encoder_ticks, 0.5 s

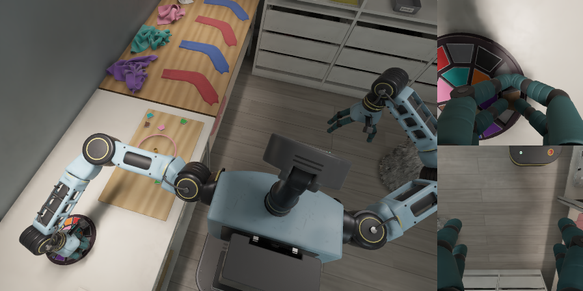R joints 105 52 -72 106 -71 115 150, 412 -212 1091, 0 0 -100, 0 100 0, 112, tips 19 -66 131, 19 66 131, -19 66 131, -19 -66 131. L joints 138 79 64 86 -101 -75 -98, -169 601 822, 10 -4 -99, -39 -92 0, 0, tips 19 6 128, 19 -4 128, -19 -10 130, -19 13 130. Torso joints 629. Base. Camera -174 102 1791, 49 12 -86, 28 -96 2
3240,2637,1227,3257,1235,3357,3755,112,19,-66,131,19,66,131,-19,66,131,-19,-66,131,3616,2951,2780,3025,901,1193,933,0,19,6,128,19,-4,128,-19,-10,130,-19,13,130,629,0,0,2048

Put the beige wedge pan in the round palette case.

3240,2637,1227,3257,1235,3357,3755,112,19,-66,131,19,66,131,-19,66,131,-19,-66,131,3619,2950,2791,3026,901,1214,929,0,19,-10,119,19,20,112,-19,20,110,-19,-17,112,629,0,0,2048
